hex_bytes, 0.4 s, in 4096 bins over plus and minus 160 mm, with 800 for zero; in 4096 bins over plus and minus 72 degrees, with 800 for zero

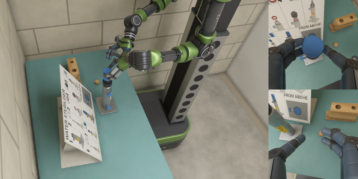R -8 971 975, -60 71 -36, -52 0 86, 31, tips 0 -25 145, 12 24 147, -12 24 147. L -17 894 813, -64 77 2, 8 4 100, 33, tips 0 25 144, 12 -25 146, -12 -25 147. Camera 1174, 9 78 62, 99 -12 0

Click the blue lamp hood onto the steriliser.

7FE8007FB800800800C0580080080080080080080080080073B80D8E9800800800D97800800800800800800800800800
